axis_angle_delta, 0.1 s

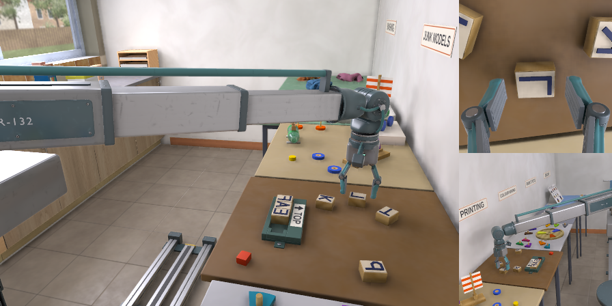R 754 536 725, 0 0 -100, -99 15 0, 60. Camera 664 -314 1152, -26 89 -36, 96 27 -4

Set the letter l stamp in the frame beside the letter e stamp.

position: 0.0 0.0 -1.0; gripper: 4.6
